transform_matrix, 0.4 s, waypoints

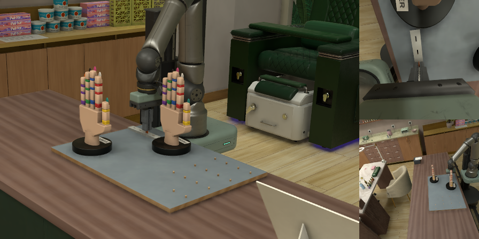R 160 -312 45, 0 0 -100, -4 -100 0, 4. Base. Camera 1578 -1544 670, -68 67 -30, 69 72 3
matrix: 0.999 -0.045 -0.001 0.160 -0.045 -0.999 0.000 -0.312 -0.001 0.000 -1.000 0.045; gripper: 0.004
base: 0.000 0.000 0.000

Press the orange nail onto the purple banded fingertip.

matrix: 0.999 -0.045 -0.001 0.160 -0.045 -0.999 0.000 -0.312 -0.001 0.000 -1.000 0.055; gripper: 0.000
